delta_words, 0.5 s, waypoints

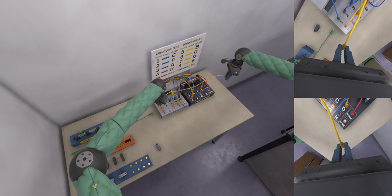R 568 826 744, -7 100 -1, 9 1 100, 10. L 52 825 524, 7 99 9, 84 0 -55, 10. Base. Camera 1867, -3 82 57, 100 4 0

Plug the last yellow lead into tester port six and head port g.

R left 74 up 3 away 91 tipaway 3 cw 10 tipleft 16 close 10 L left 28 down 3 away 101 tipaway 16 ccw 11 tipright 8 close 10 B500500500
